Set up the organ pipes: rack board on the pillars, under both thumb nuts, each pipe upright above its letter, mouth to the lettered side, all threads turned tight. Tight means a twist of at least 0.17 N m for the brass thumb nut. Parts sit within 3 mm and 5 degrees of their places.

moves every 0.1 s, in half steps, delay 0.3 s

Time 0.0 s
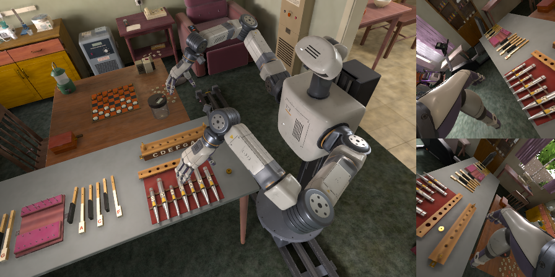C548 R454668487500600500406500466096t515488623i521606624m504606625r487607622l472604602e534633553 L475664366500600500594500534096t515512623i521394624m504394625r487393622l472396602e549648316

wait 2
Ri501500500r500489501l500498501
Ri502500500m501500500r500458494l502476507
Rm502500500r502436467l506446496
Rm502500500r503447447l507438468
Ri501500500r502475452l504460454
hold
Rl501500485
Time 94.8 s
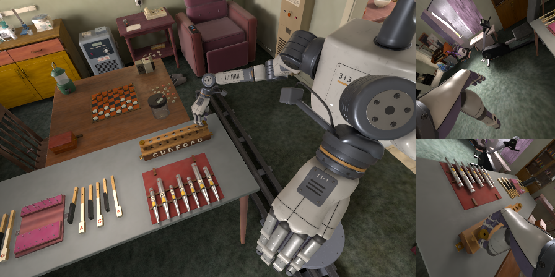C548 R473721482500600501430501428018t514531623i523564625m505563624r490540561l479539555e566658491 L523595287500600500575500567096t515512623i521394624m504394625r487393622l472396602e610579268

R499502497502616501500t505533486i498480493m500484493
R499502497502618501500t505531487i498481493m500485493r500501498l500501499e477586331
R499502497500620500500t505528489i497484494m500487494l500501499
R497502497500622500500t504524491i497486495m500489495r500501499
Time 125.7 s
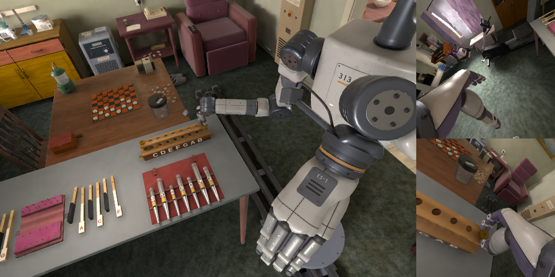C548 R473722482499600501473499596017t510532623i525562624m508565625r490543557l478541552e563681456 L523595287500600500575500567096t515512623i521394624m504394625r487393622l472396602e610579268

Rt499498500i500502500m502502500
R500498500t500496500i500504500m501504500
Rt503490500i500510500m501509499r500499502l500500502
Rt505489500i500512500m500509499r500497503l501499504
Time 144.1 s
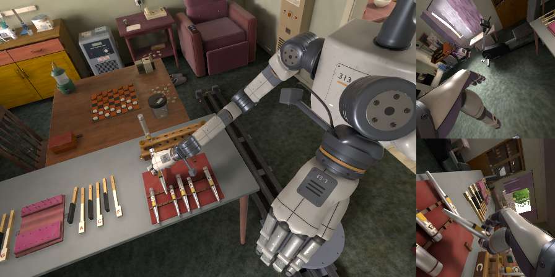C548 R423718407458585532415475453017t514531624i523563625m506564625r490543556l478542551e525669459 L523595287500600500575500567096t515512623i521394624m504394625r487393622l472396602e610579268

R496462559538496518500
R496462559538496518500
R495462561538498518500
R495462561537498519500e498474538
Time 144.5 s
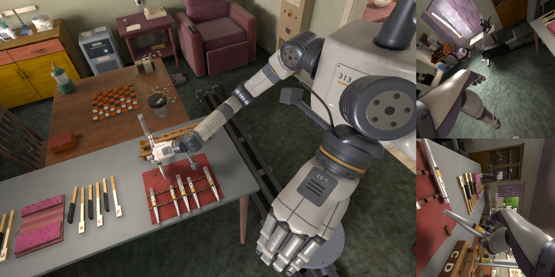C548 R421709421446565553420479444017t514531624i523563625m506564625r490543556l478542551e526666466 L523595287500600500575500567096t515512623i521394624m504394625r487393622l472396602e610579268

R493462560538496518500
R492466562538496518500
R491470565538496518500
R485478574538498518500
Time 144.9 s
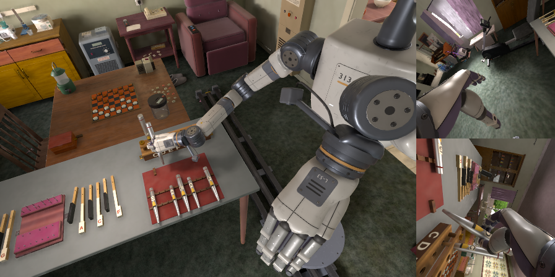C548 R420700433438542566423485438017t514531624i523563625m506564625r490543556l478542551e526662473 L523595287500600500575500567096t515512623i521394624m504394625r487393622l472396602e610579268

R477490584536498517500
R478502577529498514500
R481506559522498511500
R488506536
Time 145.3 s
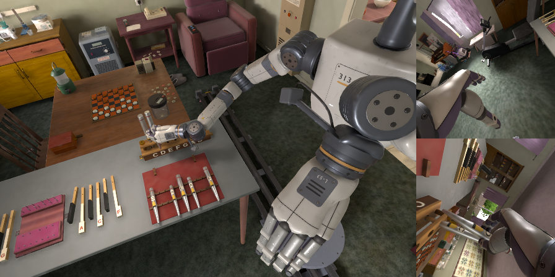C548 R418693447433516572426494433017t514531624i523563625m506564625r490543556l478542551e526656480 L523595287500600500575500567096t515512623i521394624m504394625r487393622l472396602e610579268

R494502515506500502500
hold
hold
hold
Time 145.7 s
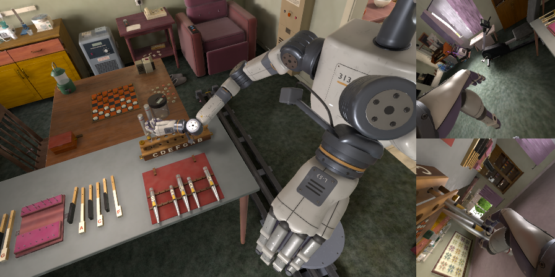C548 R414693459431499573427499431017t514531624i523563625m506564625r490543556l478542551e526654483 L523595287500600500575500567096t515512623i521394624m504394625r487393622l472396602e610579268

hold
R500514500497500501500
R500528500496502500500
R502550501
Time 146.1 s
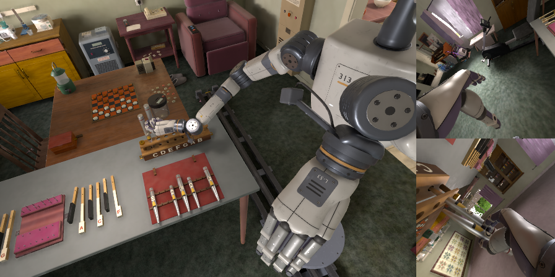C548 R414693460431498573427500431017t514531624i523563625m506564625r490543556l478542551e525654483 L523595287500600500575500567096t515512623i521394624m504394625r487393622l472396602e610579268

R500558500
R500558500
R498544499
R500532500
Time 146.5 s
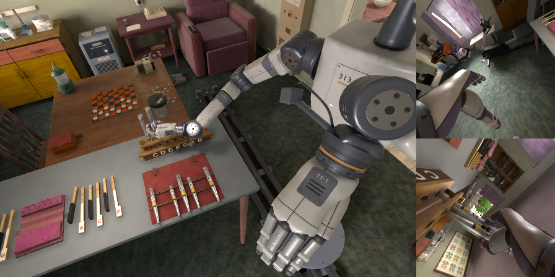C548 R414700460432499573427498432017t514531624i523563625m506564625r490543556l478542551e526656480 L523595287500600500575500567096t515512623i521394624m504394625r487393622l472396602e610579268

R502524501
R500512500498500499500
hold
hold
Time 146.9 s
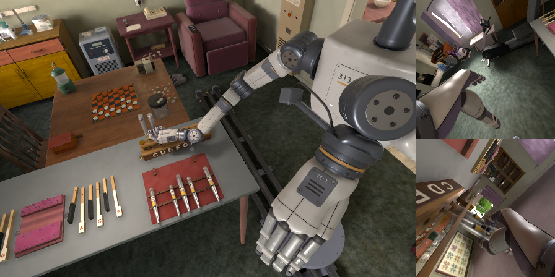C548 R414708460432499573427498432017t514531624i523563625m506564625r490543556l478542551e525661474 L523595287500600500575500567096t515512623i521394624m504394625r487393622l472396602e610579268

hold
R500502500t501511497i499494498m500495498
Rt501500500i500499500m500499500
R500502500t500498500i500502500m500502500
Rt500496500i500504500m500504500
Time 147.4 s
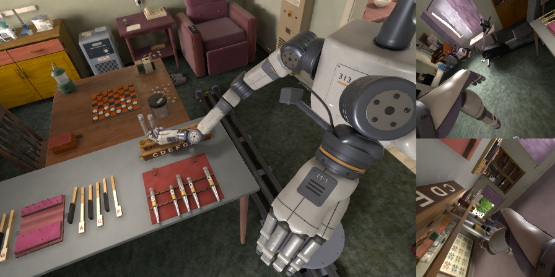C548 R414709460432500573427498432017t514531624i523563625m506564625r490543556l478542551e525661473 L523595287500600500575500567096t515512623i521394624m504394625r487393622l472396602e610579268

hold
hold
Rr500499502l501498502
R501500498t501499500i500501500r500498506l500498505
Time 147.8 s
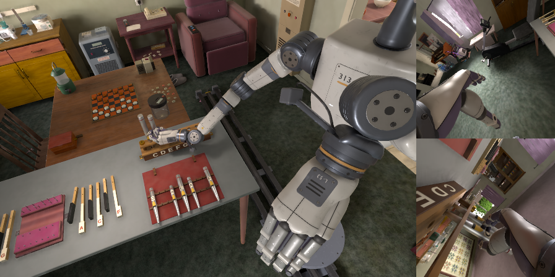C548 R414710460432500573427498432024t514527624i524566625m506567625r490543556l478542551e525662473 L523595287500600500575500567096t515512623i521394624m504394625r487393622l472396602e610579268

R508500490r500497506
R520502478
R538502459496500499500r500500504l500500502
R549504442489502496500e523510503
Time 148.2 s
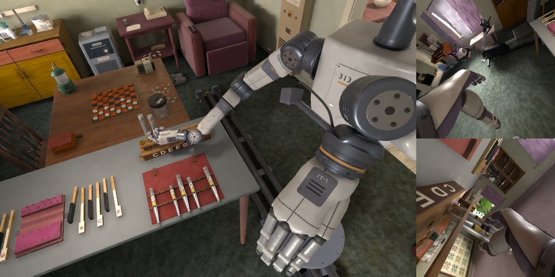C548 R414710460432500573427498432027t514526624i524568625m506568625r490541559l479540554e525662473 L523595287500600500575500567096t515512623i521394624m504394625r487393622l472396602e610579268

R544508438478502489500r500501503l501500502
R532512442471504486500t500498500i500501500m500502500r500500502
R525512450465504484500l500500502
R522514451464504483500i500501500l500500502
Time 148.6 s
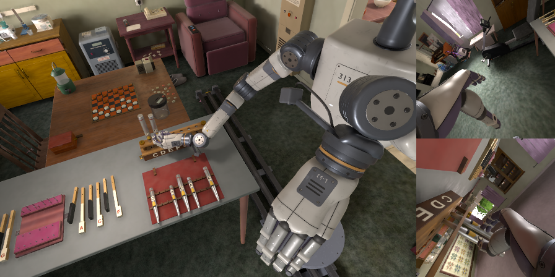C548 R420710453432504573426496432028t515526624i524568625m506568625r490540564l478539557e529663473 L523595287500600500575500567096t515512623i521394624m504394625r487393622l472396602e610579268

R522514451464502481500
R522514451466502482500
R524512451465504484500
R524514451465504484500
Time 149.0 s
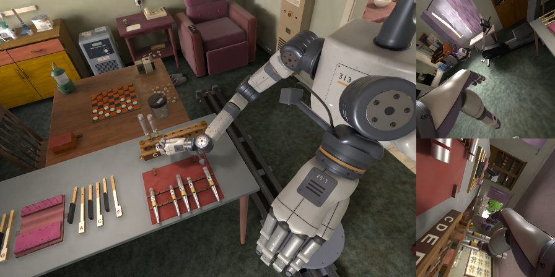C548 R427714440436530571424489436031t515524624i524569625m507570625r490540566l478539559e532666472 L523595287500600500575500567096t515512623i521394624m504394625r487393622l472396602e610579268

R521514453464504483500
R521516453464504481500
R521514454466504482500
R523514453465502484500
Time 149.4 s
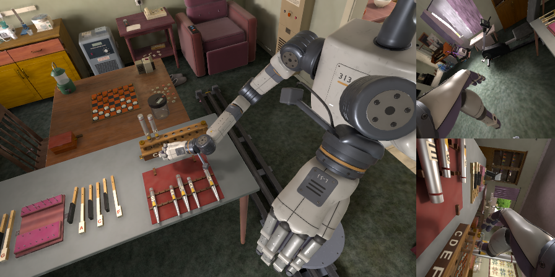C548 R432718430443553562421483442031t515524624i524569625m507570625r490540566l479539560e534668470 L523595287500600500575500567096t515512623i521394624m504394625r487393622l472396602e610579268

R523516453464502483500
R523516453464504483500
R521516454465504484500e501504492
R521516454466504482500
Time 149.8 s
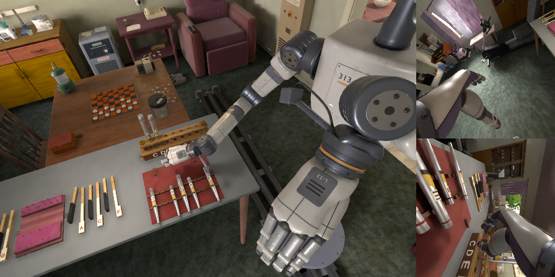C548 R437722420451573548417479448031t515524624i524569625m507570625r490540566l479539560e536670468 L523595287500600500575500567096t515512623i521394624m504394625r487393622l472396602e610579268

R521516454466504482500
R522516455464504483500
R522518455464504483500
R522518455464502483500
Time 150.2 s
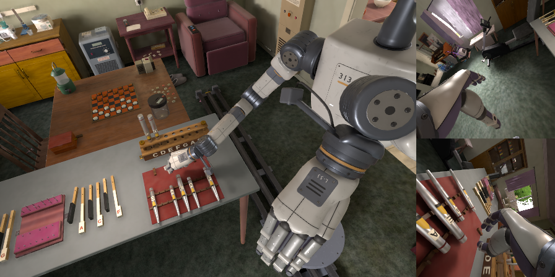C548 R441725410462588530413478456031t515524624i524569625m507570625r490540566l479539560e537671466 L523595287500600500575500567096t515512623i521394624m504394625r487393622l472396602e610579268

R522518457465502484500
R519516463469502485500
R514514471478502489500
R507508481486502492500
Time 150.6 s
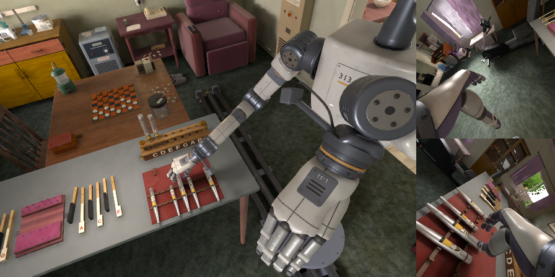C548 R445729401472595510410477463031t515524624i524569625m507570625r490540566l479539560e538673464 L523595287500600500575500567096t515512623i521394624m504394625r487393622l472396602e610579268

R504504491
R501500496496500499500
hold
hold
